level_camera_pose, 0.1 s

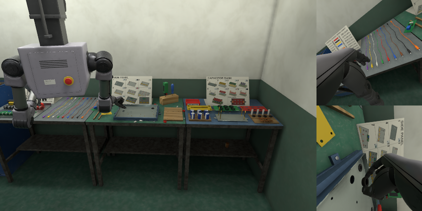R -329 747 1694, 65 73 22, -16 -15 98, 11, tips 15 28 124, 22 65 125, 5 45 63, -12 43 56, -28 40 51. L -914 591 1440, 0 100 0, 19 0 -98, 96, tips 15 12 123, 26 -105 124, 5 -106 125, -16 -106 122, -40 -102 103. Base. Camera 1599, 0 40 92, 100 1 0
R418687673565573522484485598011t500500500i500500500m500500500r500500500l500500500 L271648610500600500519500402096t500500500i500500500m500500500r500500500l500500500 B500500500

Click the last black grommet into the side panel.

R416690674565573524481486597000t503517495i498483494 L272648610500600500519500402096
